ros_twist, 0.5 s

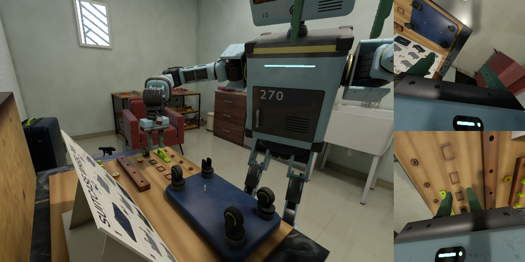R 415 -428 130, 0 0 -100, 95 -32 0, 34. L 485 117 512, 0 0 -100, 0 100 0, 110. Base. Camera 927 124 439, -79 -53 -31, -56 83 3

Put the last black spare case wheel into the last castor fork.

right_twist: {linear: {x: -0.100, y: -0.227, z: -0.040}, angular: {x: 0.00, y: 0.00, z: -0.02}}
right_gripper: {position: 0.034}
left_twist: {linear: {x: 0.000, y: 0.000, z: 0.000}, angular: {x: 0.00, y: 0.00, z: 0.00}}
left_gripper: {position: 0.110}
cmd_vel: {linear: {x: 0.000, y: 0.000}, angular: {z: 0.000}}
